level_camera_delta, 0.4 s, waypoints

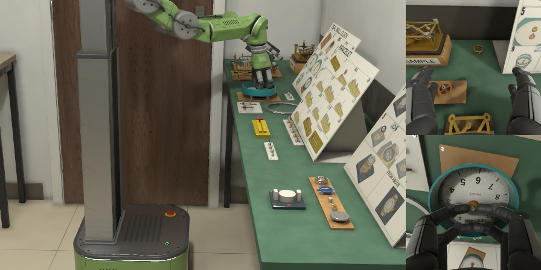R 245 556 2144, 17 99 3, -17 0 99, 10, tips 19 -13 131, 18 14 131, -18 5 130, -18 -6 129. L 330 492 2458, 82 57 -4, -4 0 -100, 126, tips 18 79 144, 18 -79 144, -18 -79 144, -18 79 144. Base. Camera 587, 1 33 94, 100 -2 0

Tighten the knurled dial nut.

R496501484500603499490t500507496i500487493m500492495r500508496 L500500500t500499500i500500500m500501500r500500500 B500500500
